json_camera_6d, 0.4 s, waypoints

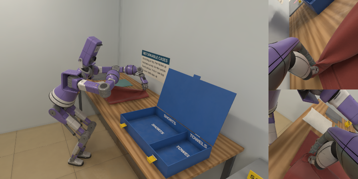R -252 -35 1706, -7 93 37, -49 -35 80, 0, tips 17 43 122, 21 58 125, 4 57 125, -12 52 122. L 110 -7 1941, 3 92 40, -49 -34 81, 0, tips 18 -43 122, 16 -59 126, 5 -54 124, -13 -51 122. Base. Camera 789, 6 -93 -37
{"right": {"position": [-0.252, -0.035, 1.706], "rotation": [-0.867, 0.125, -0.482, -0.493, -0.351, 0.796], "gripper": 0.000, "thumb": [0.017, 0.043, 0.122], "index": [0.021, 0.058, 0.125], "middle": [0.004, 0.057, 0.125], "ring": [-0.012, 0.052, 0.122]}, "left": {"position": [0.110, -0.007, 1.941], "rotation": [-0.873, 0.214, -0.437, -0.486, -0.337, 0.806], "gripper": 0.000, "thumb": [0.018, -0.043, 0.122], "index": [0.016, -0.059, 0.126], "middle": [0.005, -0.054, 0.124], "ring": [-0.013, -0.051, 0.122]}, "base": [0.000, 0.000, 0.000]}

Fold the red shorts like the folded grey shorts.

{"right": {"position": [-0.252, -0.036, 1.707], "rotation": [-0.873, 0.132, -0.469, -0.484, -0.352, 0.801], "gripper": 0.000, "thumb": [0.019, 0.066, 0.110], "index": [0.020, 0.041, 0.118], "middle": [0.004, 0.049, 0.121], "ring": [-0.012, 0.052, 0.122]}, "left": {"position": [0.110, -0.007, 1.942], "rotation": [-0.874, 0.215, -0.437, -0.486, -0.331, 0.809], "gripper": 0.001, "thumb": [0.019, -0.067, 0.110], "index": [0.019, -0.038, 0.117], "middle": [0.005, -0.048, 0.121], "ring": [-0.013, -0.051, 0.122]}, "base": [-0.039, 0.055, 0.000]}
